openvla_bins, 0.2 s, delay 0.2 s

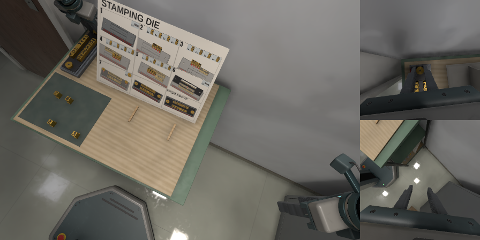R 290 216 500, -11 33 94, 98 -13 16, 50. L -345 -366 800, 1 7 100, 93 36 -3, 25. Base. Camera 717, 10 -34 -94

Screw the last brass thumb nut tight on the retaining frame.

128 128 128 128 128 128 100 128 128 128 125 145 176 1 128 128 128
